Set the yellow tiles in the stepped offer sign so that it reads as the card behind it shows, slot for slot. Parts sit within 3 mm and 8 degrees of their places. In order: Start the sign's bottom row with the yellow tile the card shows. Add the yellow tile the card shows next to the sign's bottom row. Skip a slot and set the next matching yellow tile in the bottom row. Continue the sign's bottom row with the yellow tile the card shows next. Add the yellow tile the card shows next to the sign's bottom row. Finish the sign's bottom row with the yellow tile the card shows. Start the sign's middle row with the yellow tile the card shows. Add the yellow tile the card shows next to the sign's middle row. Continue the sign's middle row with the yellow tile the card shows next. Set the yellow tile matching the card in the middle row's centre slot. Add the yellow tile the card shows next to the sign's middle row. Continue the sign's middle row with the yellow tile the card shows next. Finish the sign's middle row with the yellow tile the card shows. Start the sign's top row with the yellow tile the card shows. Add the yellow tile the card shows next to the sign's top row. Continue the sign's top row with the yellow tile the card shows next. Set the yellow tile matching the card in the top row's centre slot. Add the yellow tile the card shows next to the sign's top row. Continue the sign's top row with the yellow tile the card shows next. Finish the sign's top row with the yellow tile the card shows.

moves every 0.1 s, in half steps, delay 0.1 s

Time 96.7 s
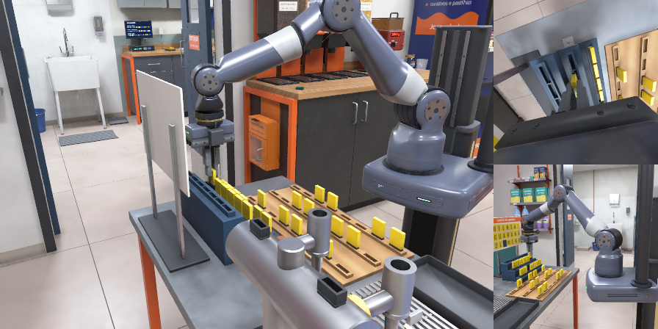C521 R479590475499600501588500548007e554495493

hold
hold
hold
R503498503
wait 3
R502502500
R502506500
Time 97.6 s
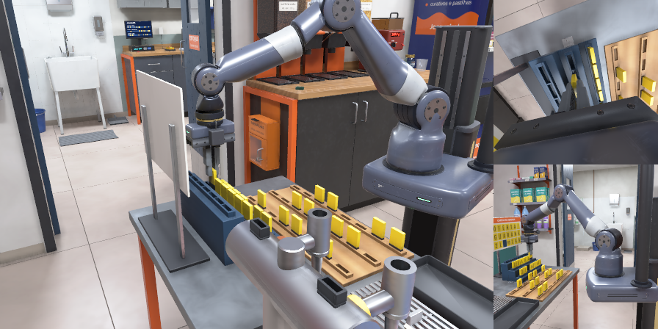C521 R479590476499600501588500548007e554495493

R501510502
R501514502
R502516500
R502514500
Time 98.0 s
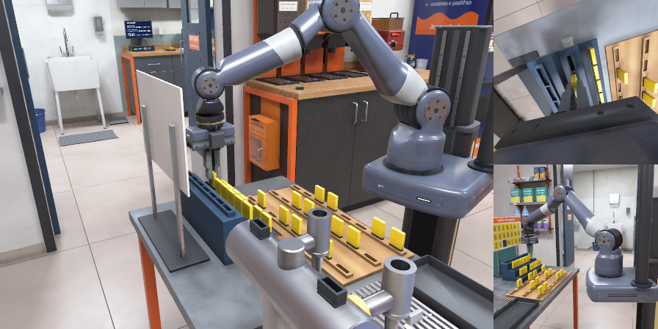C521 R479592476499600501588500548007e554496493

R502508500
hold
hold
R502500500500500500513
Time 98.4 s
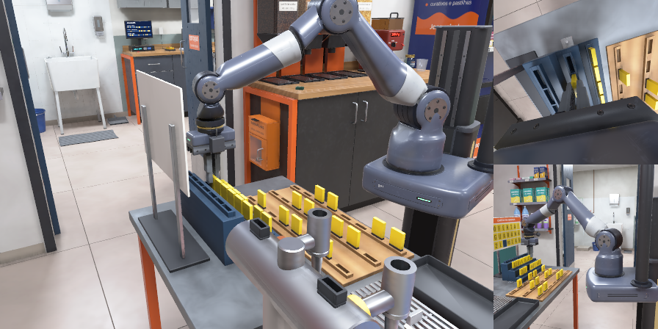C521 R480594476499600501587500548007e553497492

hold
hold
hold
R501486502
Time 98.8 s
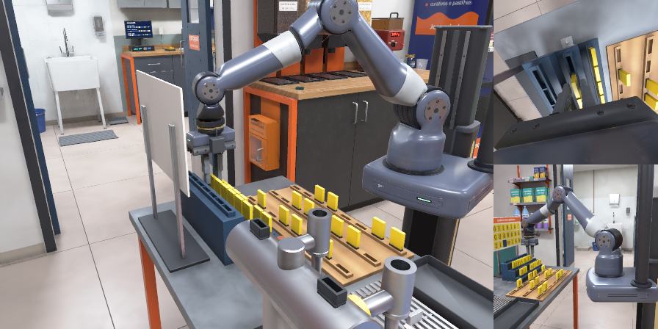C521 R480595476499600501587500548020e553497492

R501462502
R511442496
R529430488
R554448478
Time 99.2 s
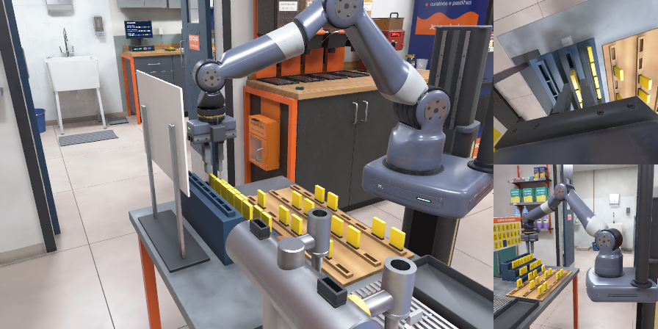C521 R480588476499600501588500548020e556493493

R580484467
R594512460
R598522459
R597524461
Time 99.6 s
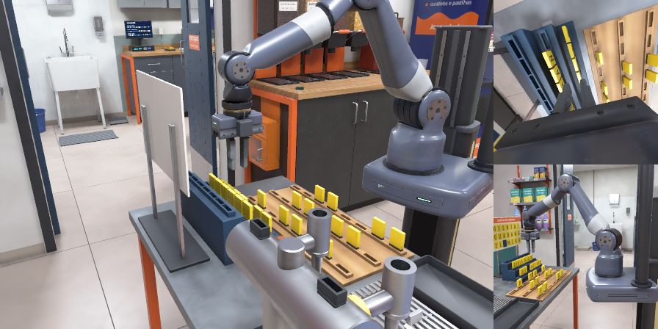C521 R498583467499600501587501548020e567484491

R597526461
R600526460
R595524463
R595524463
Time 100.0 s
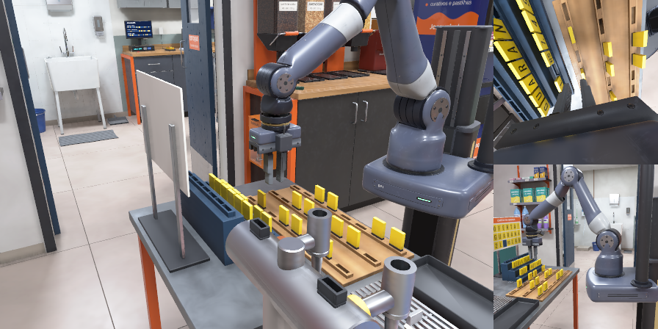C521 R517589459499600501587501548020e578478488

R595524461
R596526459
R593526462
R579524469500500498500
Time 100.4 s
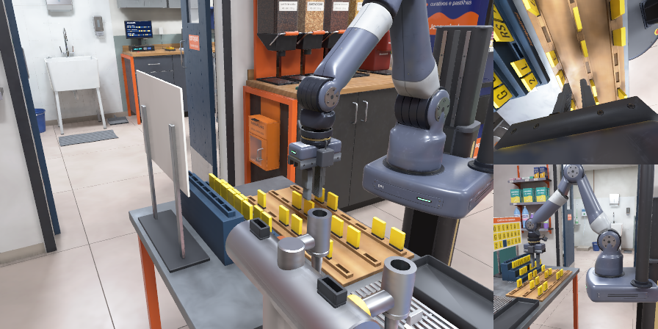C521 R540595449499600501587501549020e586475484

R563526476
R541524483
R522518493
R508510500
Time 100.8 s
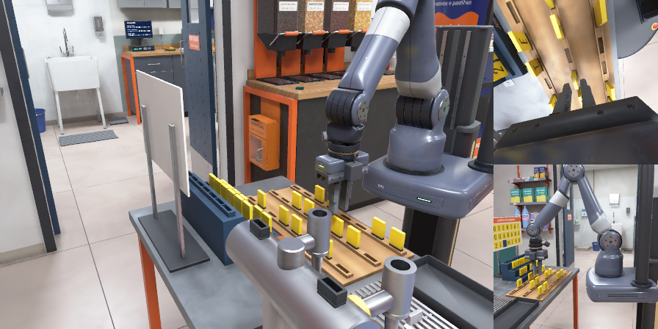C521 R552601444499600501587500549020e590475479

hold
hold
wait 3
R498498500
hold
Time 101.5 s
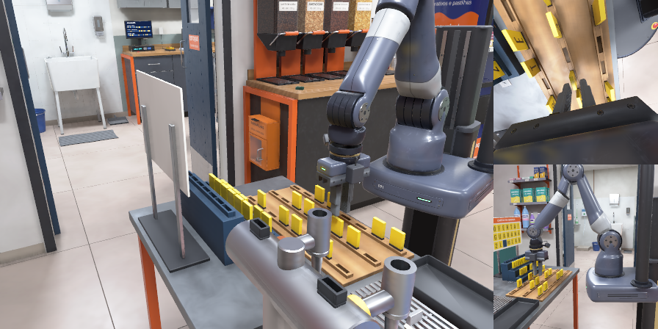C521 R553602444500600501587500549020e590475479

R498500501
R500500502
hold
R500500500
R498504500
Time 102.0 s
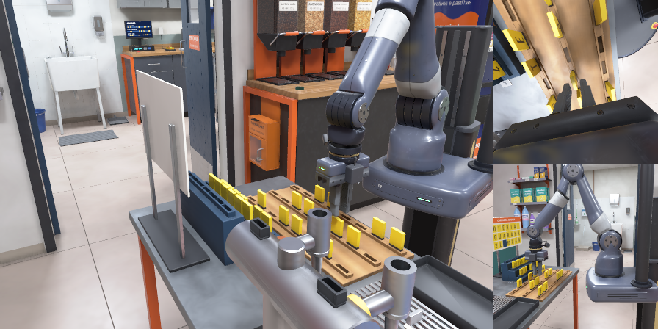C521 R552602444500600501587500549020e589476479

R497508497
R497518497
R500528500
R501528502
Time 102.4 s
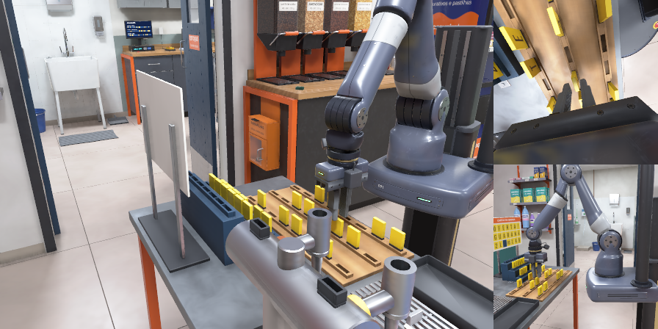C521 R552605443500600501587500549020e588477477

R500520502
R500510502
hold
hold
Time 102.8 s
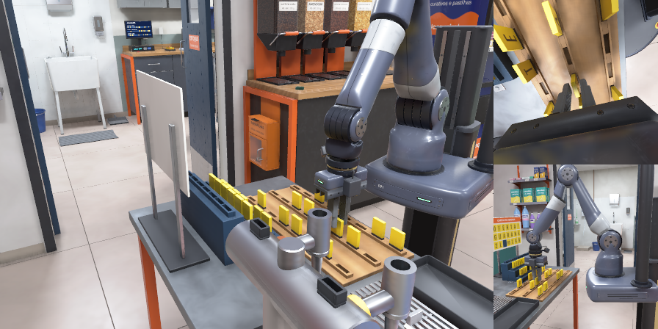C521 R552609443500600501587500549020e585479474

hold
R500498500500500500480
hold
hold
R501500502
